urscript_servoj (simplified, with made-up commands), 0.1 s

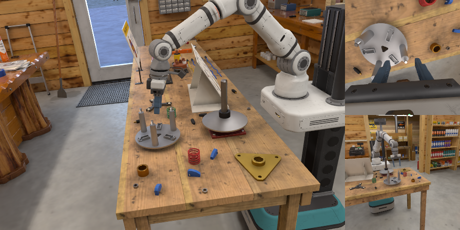R joints -16 39 76 0 55 27, 702 189 186, 16 5 -99, 17 98 8, 56. Torso joints 473. Base. Camera 710 1168 638, -6 -89 -45, -99 11 -9
servoj([-0.2852, 0.6829, 1.3279, 0.0048, 0.9640, 0.4626])
rq_move(126)
set_torso([0.473])
set_base([0.000, 0.000, 0.0000])

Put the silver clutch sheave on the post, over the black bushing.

servoj([-0.2835, 0.8411, 1.0666, 0.0052, 1.1945, 0.4616])
set_base([0.000, 0.000, -0.0003])
